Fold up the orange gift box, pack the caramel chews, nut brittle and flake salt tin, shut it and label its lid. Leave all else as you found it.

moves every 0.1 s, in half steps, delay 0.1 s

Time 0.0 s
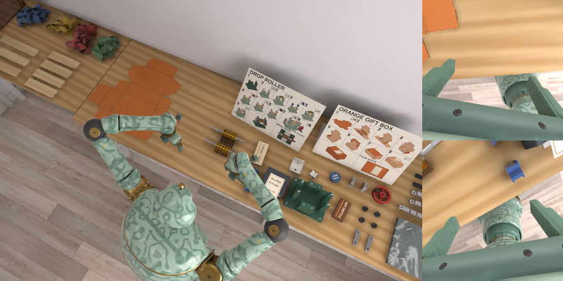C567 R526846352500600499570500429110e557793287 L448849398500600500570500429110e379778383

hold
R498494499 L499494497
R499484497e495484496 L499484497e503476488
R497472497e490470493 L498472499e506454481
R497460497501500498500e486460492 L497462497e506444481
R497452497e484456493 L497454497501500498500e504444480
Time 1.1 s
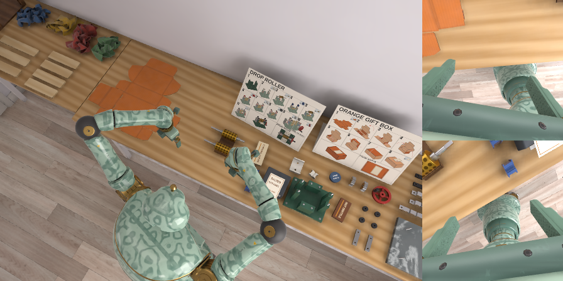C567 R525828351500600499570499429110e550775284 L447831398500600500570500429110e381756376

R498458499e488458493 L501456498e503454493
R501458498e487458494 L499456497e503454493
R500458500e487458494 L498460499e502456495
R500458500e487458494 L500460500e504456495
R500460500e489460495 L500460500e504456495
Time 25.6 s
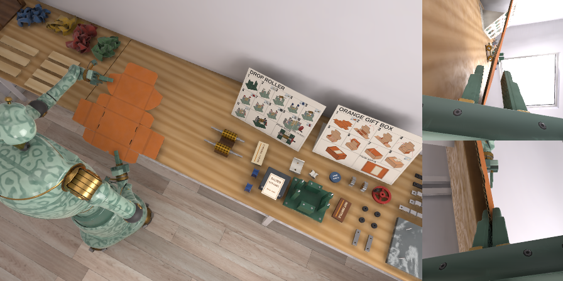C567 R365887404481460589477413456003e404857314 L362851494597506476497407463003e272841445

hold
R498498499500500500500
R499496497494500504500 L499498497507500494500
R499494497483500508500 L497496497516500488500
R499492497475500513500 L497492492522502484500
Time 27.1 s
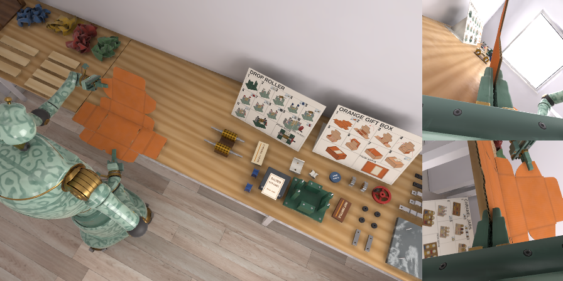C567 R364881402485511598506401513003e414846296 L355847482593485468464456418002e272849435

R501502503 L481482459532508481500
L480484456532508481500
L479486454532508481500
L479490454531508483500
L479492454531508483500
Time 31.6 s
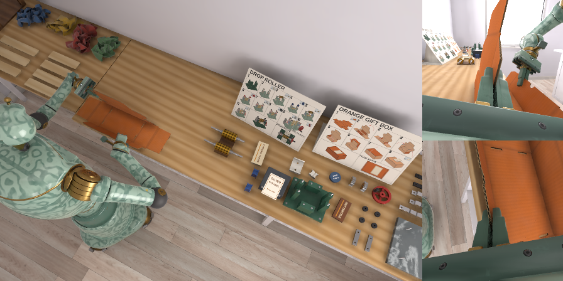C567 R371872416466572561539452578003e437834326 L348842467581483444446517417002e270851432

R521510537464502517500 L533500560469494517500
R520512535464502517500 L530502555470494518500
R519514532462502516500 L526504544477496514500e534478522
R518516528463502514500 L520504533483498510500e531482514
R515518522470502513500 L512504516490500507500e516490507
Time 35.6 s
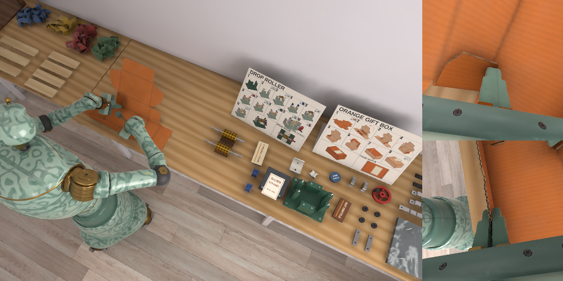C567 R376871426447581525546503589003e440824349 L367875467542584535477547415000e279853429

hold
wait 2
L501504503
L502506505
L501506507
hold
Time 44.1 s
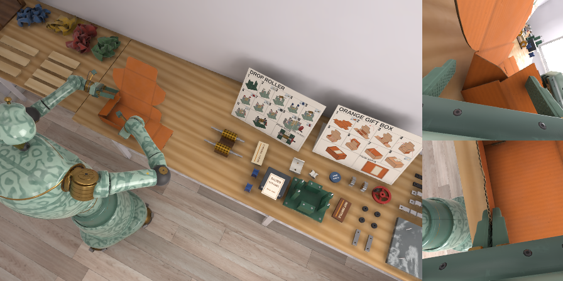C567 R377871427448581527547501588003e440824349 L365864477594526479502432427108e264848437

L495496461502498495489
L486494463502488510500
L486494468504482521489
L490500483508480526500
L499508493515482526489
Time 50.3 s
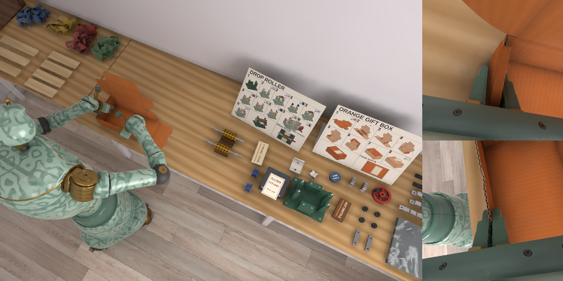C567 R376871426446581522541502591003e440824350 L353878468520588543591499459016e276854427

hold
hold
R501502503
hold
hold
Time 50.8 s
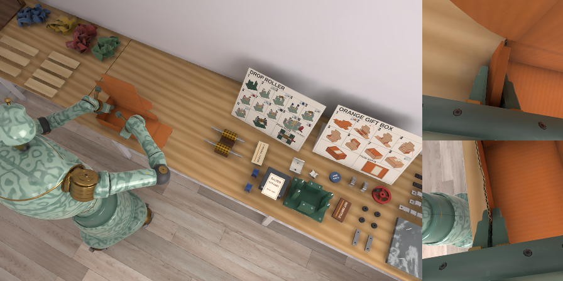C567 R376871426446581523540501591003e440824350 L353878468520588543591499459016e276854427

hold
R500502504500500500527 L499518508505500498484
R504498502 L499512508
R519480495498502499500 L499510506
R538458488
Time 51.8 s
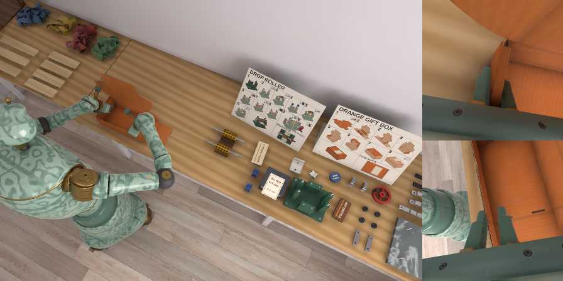C567 R396857424446580526543500590007e447814340 L353878468520588543591500459009e276854427

R609506530508506506493
R600512542509506504500
R591518555511506505500
R577526573511506505500
R560532587512506503500
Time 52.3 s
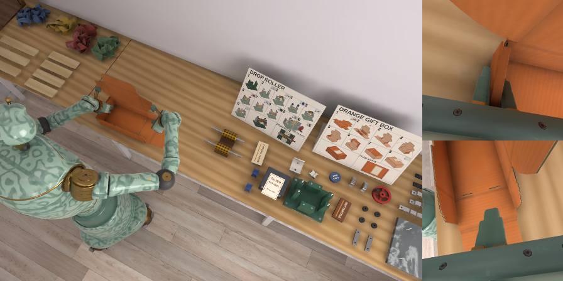C567 R424860436443574536547494588000e445816347 L353878468520588543591500459009e276854427

R533542589510506502500
R507548579510506502500
R473548556506506501500
R450548530504506500500
R447540496505506493500
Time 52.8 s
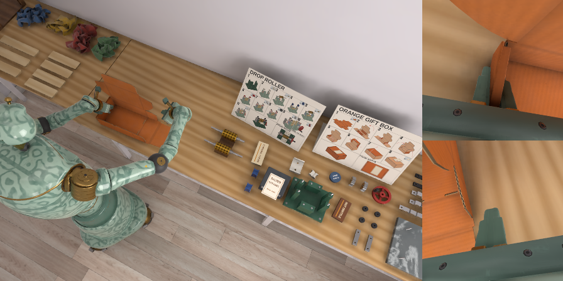C567 R426872454442569544551489585000e435823362 L353878468520588543591500459009e276854427

R454528466503508488500
R458512447504510482500e533502414
R454502440502510475500
R440498452498508471500 L499510506
R430494471494506469500
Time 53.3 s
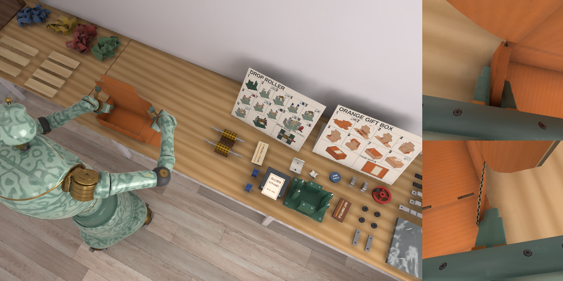C567 R413876443458576550555478580000e442823344 L353878468520588543591500458009e276854427

R427492496491504466500
R432494520489504465500
R442496542494506464500
R455496557504510467500
R472496553512514477500
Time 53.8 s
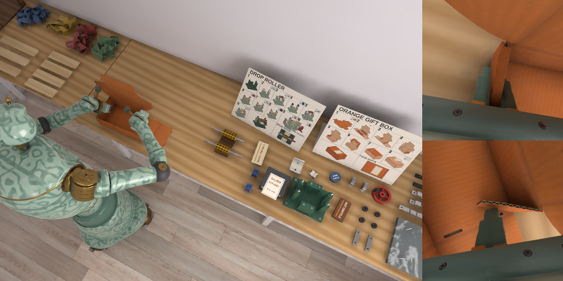C567 R396875446488588547550465579000e436824359 L353878468520588543591500459009e276854427

R488498543517514486500
R496500524512508492500
hold
hold
hold
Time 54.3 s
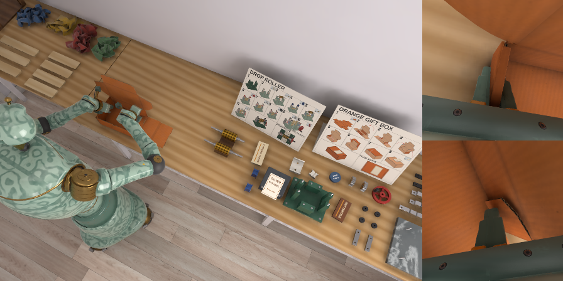C567 R393874453500583555552453571000e433826363 L352878468520588543591500459009e276854427

R498488484497508507500
R497476466494518515500 L500512504
R500468450492524518500
R505468439491526520500
R518478429490528522500
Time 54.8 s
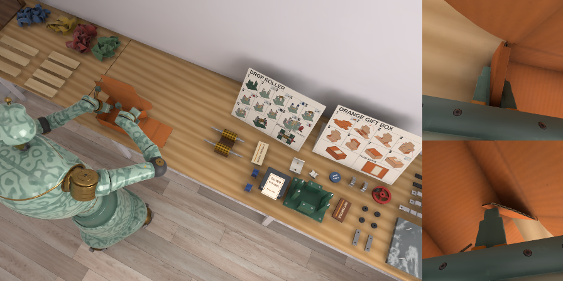C567 R393868443498586551568464564000e437824357 L353878468520588543591500459009e276854427

R532488422490528524500
R549498419490526524500
R562506418490526522500
R571510422491526520500
R568514425491526520500
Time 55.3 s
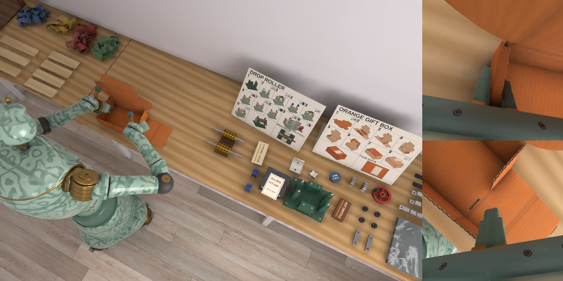C567 R407867421492589545588484546000e446818333 L353878468520588543591500459009e276854427

R537520420490526522500
R498522420490524522500
R460522443491520516500
R437522474493514512500
R442520514493510510500
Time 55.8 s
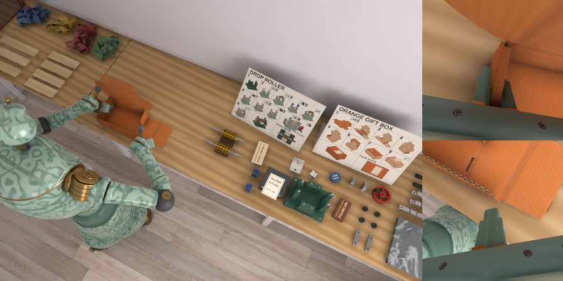C567 R404873404486590541596503527000e447815320 L353878468520588543591500459009e276854427

R460514541492510508500
R491506560488516512500
R514500567484522517500
R510496568481524518500
R493494567480526515500
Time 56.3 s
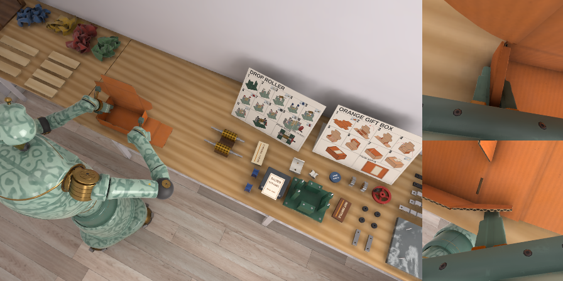C567 R401874419481593532598517509000e444821337 L352878468520588543591500459009e276854427

R470494559478526515500
R453496547479526513500
R442496527478528510500
R438498508479526508500
R446500494480522506500
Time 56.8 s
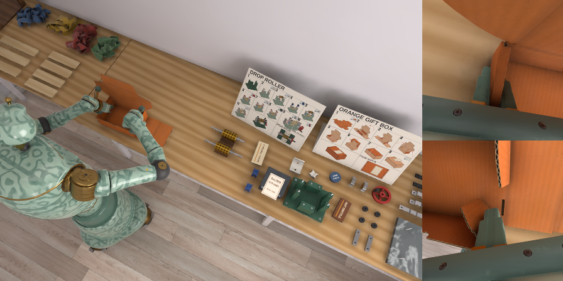C567 R388873429477596517594526480000e438822357 L353878468520588543591500459009e276854427

R464500488483518504500
R500498500499514497500
R533498514516512494500
R556498512527512492500
R568496499533512488500
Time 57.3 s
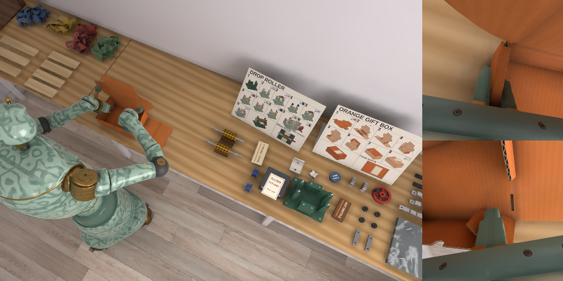C567 R390873429482595524591526468000e439822355 L353878468520588543591500458009e276854427

R568498480534514487500
R565500465534514487500
R555502450534514487500 L498512504506498496500
R545506437534514487500 L498512504505498493500
R537508427534514487500 L498512505502498490500
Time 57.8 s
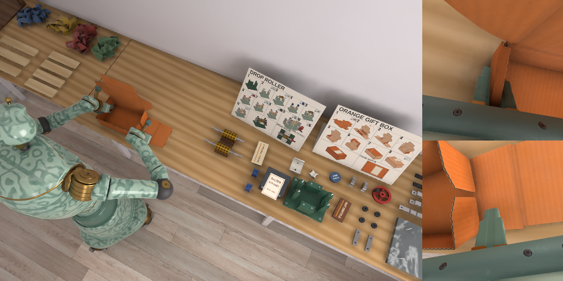C567 R407873418498584555590526464000e444822326 L353878468521588543591498459009e276854427

R532510422534514487500 L498512505503498488500
R525514432534514487500 L498512505501498487500
R522520446532512488500 L498510504501498487500
R516522463529510489500 L498512504503498488500
R512520477524510491500 L498512504502498490500
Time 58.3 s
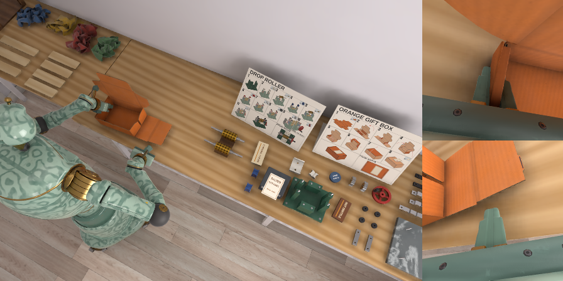C567 R413877402513565575588527462000e442817305 L352877469528587540591490459009e272854428

R507512490515506496500
L500512504
hold
hold
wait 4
R506500520501502498500
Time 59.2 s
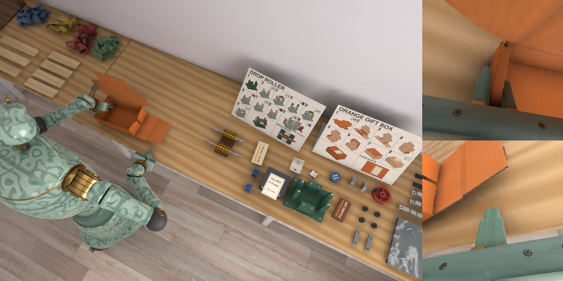C567 R414879400517557580588528461000e440818300 L352877469530587539590487459009e271854428

R515500540503502497500
R521500553505502498500e500524530
R522498555504502500500e501522533
R512490538499500506500e510500522 L500512504507500499500
R500478515494496515500 L501512503509500504500
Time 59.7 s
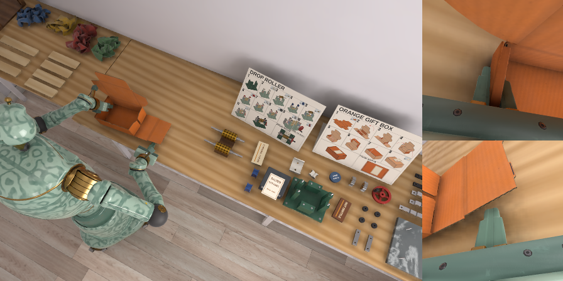C567 R418878411519555582587529461000e440823307 L352877469530587539590487459009e271854428

R489462506490494522500 L501512503512500507500
R478450510491492526500 L501512503511500509500
R468444519492490529500 L501512503511500509500
R461444524493490532520 L501512503511500509500
R463458525492488534500 L501512503510502507500
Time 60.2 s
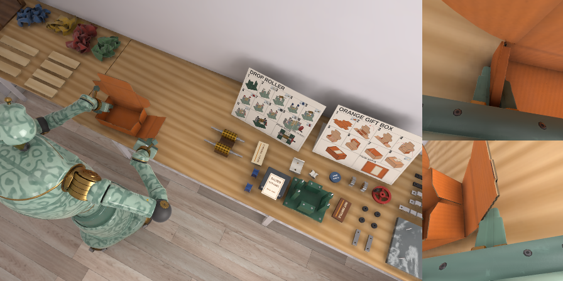C567 R413867415500563577581545463000e445814310 L352877469522588543592496460009e276854427

R470474528492486534537 L501512503
R483486545494486533500
R493494560497486531510
R495500570500488530500
R486500571501492527500
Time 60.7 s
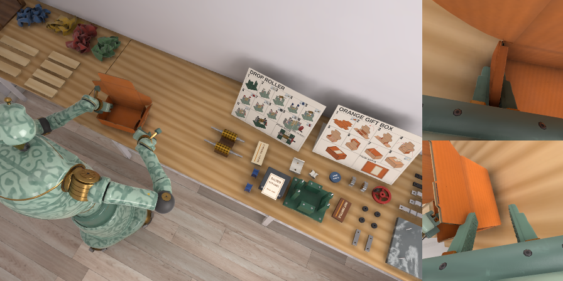C567 R408862425472564572570565470049e448813321 L352878470518588544593499464011e277854426

R466500557499496517500
R447502542497496507500
R446506529492498492500
R443514525488498482500
R446522524485500474500
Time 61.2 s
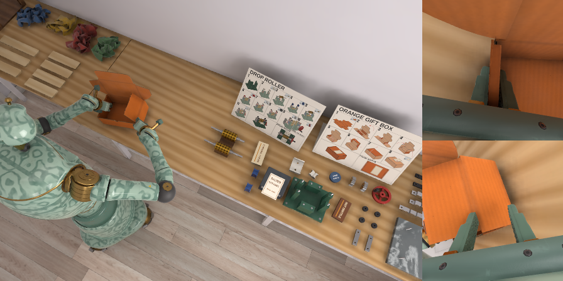C567 R401861434467564569567567470047e447817332 L350878471517588544593501462012e276854427

R463524519483500469504
R490518509485502465500
R495518507485502465500
R498522510484500467497e487500560
R502528516484500467490e483500563
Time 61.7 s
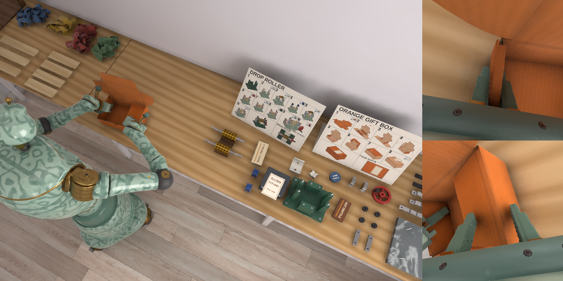C567 R395866438488580559583540462053e443820348 L352878469517588545592502461011e278854427

R504534517484500467490
R505542519486500468490
R509544515486500472489
R510538511489500475490
R517522505493500477490
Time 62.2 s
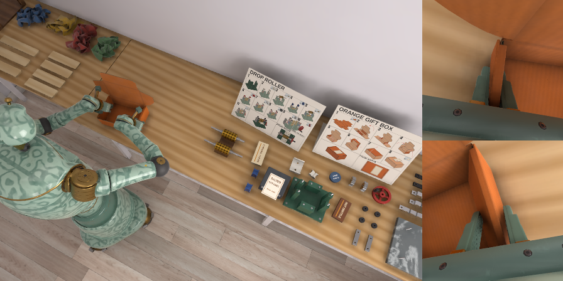C567 R398874440514587547591507459027e437821361 L352878469517588545592502462010e278855426

R521510498495500481482
R521510498494502484500
R521514498
R521526498492506488500
R520538500
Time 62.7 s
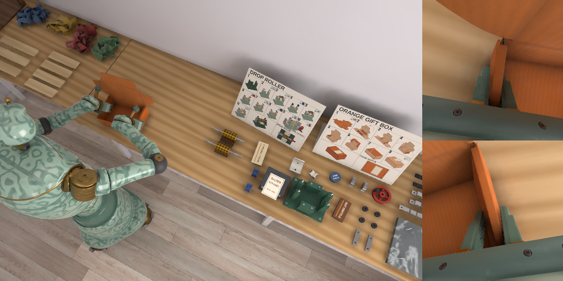C567 R398874441519586548592501461023e437821361 L352878469517588545592502462010e278855427

R520544500
R518550499
R518552499
R503504503500500500500 L503504503500500500500
hold
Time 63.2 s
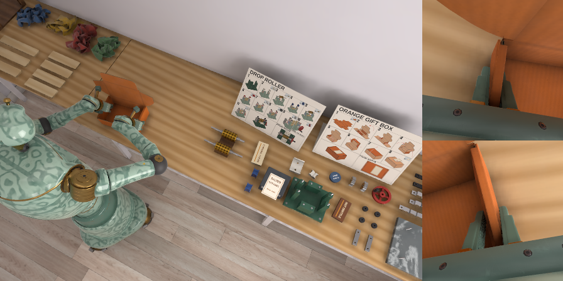C567 R399874440519586548593501462021e438822360 L352878469517588545592502462010e278855426

R504504506495502496497
hold
hold
R514508523495496496509 L503506497504500495500
R525512544493492495507 L501510498506496492500
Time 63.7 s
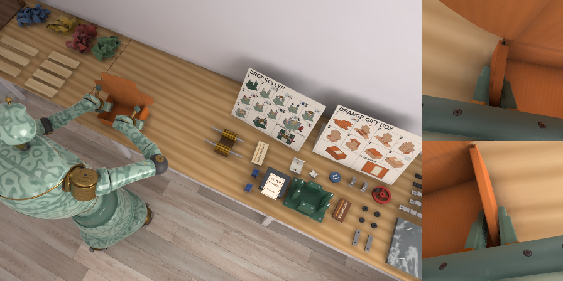C567 R399874442518586548593501463026e437821362 L352877470516588544593502463010e279855426

R522510534492494492500
R513508510496498489483
R511506500498502490500
R507510499495502491500
R504520500
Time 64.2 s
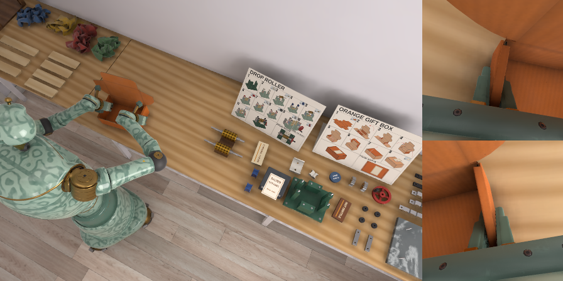C567 R402876447520587546594496467011e435820365 L352878470516588545594500467009e279855426

R504530500
R504534500498504495497
R504530500498504495504
R504528500
R504528500496504494510
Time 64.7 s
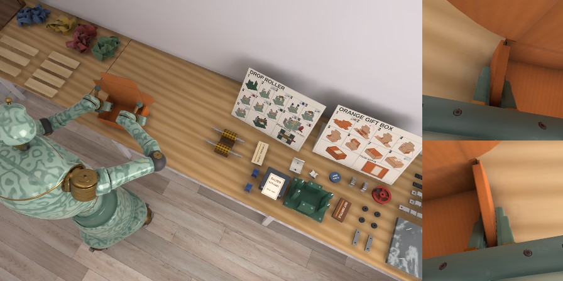C567 R402877447519586546595496468011e435821365 L352878470516588545594500467009e279855426

R503528499498504499505
R502524501502504505500
R502522501504504506500
R504522502
hold
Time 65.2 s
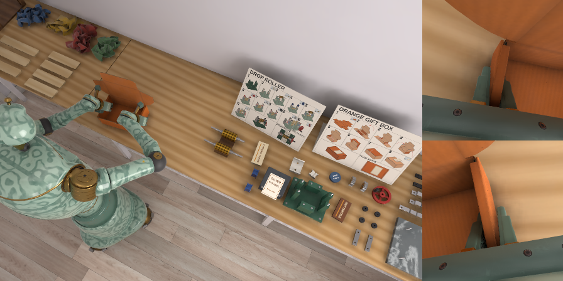C567 R402878447516588545594500467016e435822364 L352878470516588545594500467009e279855426

hold
hold
hold
Le475494511
L503510499506502496500e469484530
Le465476544
